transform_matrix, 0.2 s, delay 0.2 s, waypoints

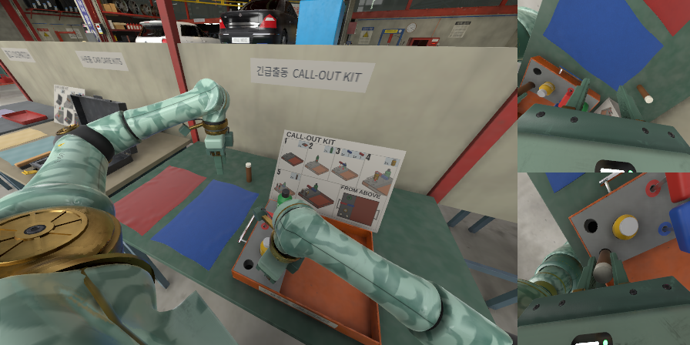R 317 160 109, 0 21 -98, 100 4 1, 25. L 417 445 231, -1 0 -100, 75 66 -1, 50. Base. Head 40 38. Camera 142 56 562, 60 51 -62, 64 -77 0
right matrix: -0.043 0.999 0.002 0.317 0.976 0.042 0.214 0.160 0.214 0.011 -0.977 0.109; gripper: 0.025
left matrix: -0.662 0.749 -0.008 0.417 0.749 0.662 0.001 0.445 0.006 -0.005 -1.000 0.231; gripper: 0.050
base: 0.000 0.000 0.000
head: 0.698 0.663

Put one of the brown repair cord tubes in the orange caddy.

right matrix: -0.042 0.999 0.001 0.317 0.977 0.041 0.211 0.159 0.211 0.010 -0.977 0.093; gripper: 0.000
left matrix: -0.658 0.753 -0.006 0.417 0.753 0.658 0.005 0.444 0.008 -0.001 -1.000 0.231
